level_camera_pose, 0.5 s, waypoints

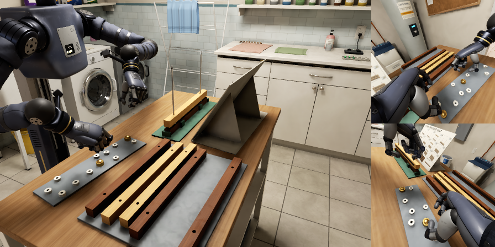R -301 466 739, -4 94 35, 99 -1 13, 19, tips 17 23 106, 17 70 107, 6 43 74, -10 40 66, -21 39 60. L -224 390 895, -28 91 -31, -63 7 77, 19, tips 17 -23 106, 17 -71 108, 6 -43 74, -10 -40 66, -21 -39 60. Base. Camera 550, -1 46 89, 100 1 0
R425617435496594535599499513019t500500500i500500500m500500500r500500500l500500500 L444598474472591469437507577019t500500500i500500500m500500500r500500500l500500500 B500500500

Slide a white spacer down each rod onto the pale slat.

R414623405497592539600500506019i499501500l501500500 L434623468472592473431500573019m500500499
